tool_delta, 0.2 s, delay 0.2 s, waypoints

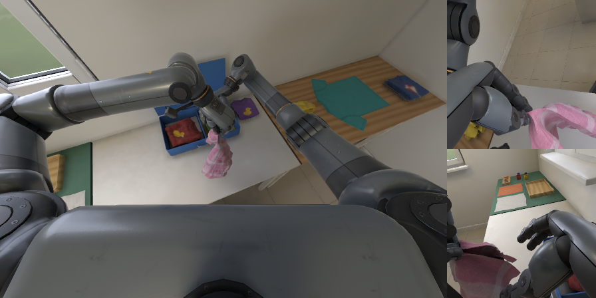R -32 480 374, -1 69 -72, -100 0 1, 71, tips 17 2 124, 28 91 125, 6 90 125, -16 90 121. L -11 431 281, -4 100 9, -93 -7 37, 0, tips 15 -41 124, 24 -52 125, 6 -46 124, -13 -47 121. Base. Head 0 63. Camera 780, 0 89 45, 100 0 0

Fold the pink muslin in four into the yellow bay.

R506506530499500500491t500511500i499495500m500496500r500499500 L500499500500499498500t505471486i498521490m500508495r500499500 B500500500 E497499
